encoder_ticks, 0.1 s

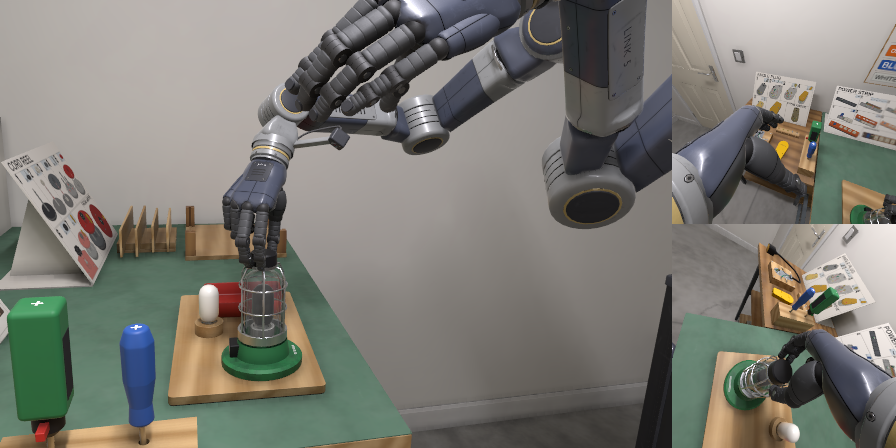R joints 55 57 -78 77 82 -67 -48, 531 -219 187, -1 -1 -100, 49 87 -1, 44, tips 15 17 124, 24 76 125, 6 76 125, -10 40 66, -21 39 59. L joints -61 50 53 125 -35 -91 24, 499 105 423, 42 -47 -78, -80 -59 -7, 96, tips 15 12 123, 21 -106 124, 4 -106 125, -13 -107 122, -28 -104 102. Torso joints 779. Base. Camera 623 548 423, -25 -94 -23, -97 24 5
2677,2699,1157,2920,2980,1291,1498,44,15,17,124,24,76,125,6,76,125,-10,40,66,-21,39,59,1357,2621,2649,3468,1653,1012,2320,96,15,12,123,21,-106,124,4,-106,125,-13,-107,122,-28,-104,102,779,0,0,2048

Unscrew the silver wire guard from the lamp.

2733,2665,1106,3046,2767,1377,1863,44,15,17,124,24,76,125,5,76,125,-10,40,65,-22,39,59,1360,2623,2649,3465,1654,1012,2319,96,15,12,123,21,-106,124,4,-106,125,-13,-107,122,-28,-104,102,778,0,0,2048
